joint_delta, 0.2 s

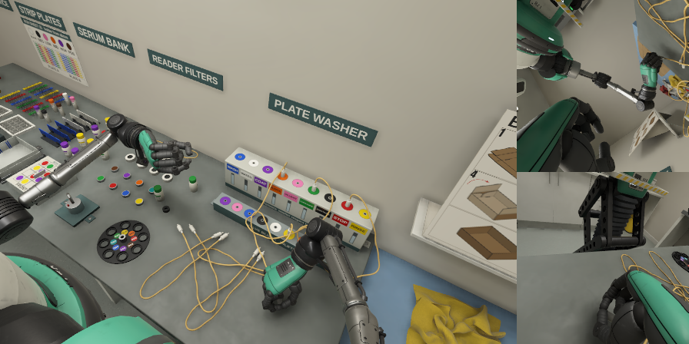R joints 62 49 -83 81 106 -97 -101, 354 -258 31, -21 -21 -96, -72 69 1, 0, tips 18 38 106, 19 52 108, 7 45 63, -10 42 57, -22 41 52. L joints 21 28 -12 97 123 -79 -165, 463 68 278, 54 -84 10, 84 54 0, 6, tips 17 -32 106, 18 -62 108, 6 -44 74, -10 -40 66, -21 -39 59. Torso joints 353. Base. Camera 77 -306 754, 63 32 -70, 51 -86 7

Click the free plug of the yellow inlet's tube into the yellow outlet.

R471506501491501533512500t501504498i501495497m500500500r500501499l500500499 L500500500499500500500499t500500500i500500500m499500500r500500500l500500500 B500500500
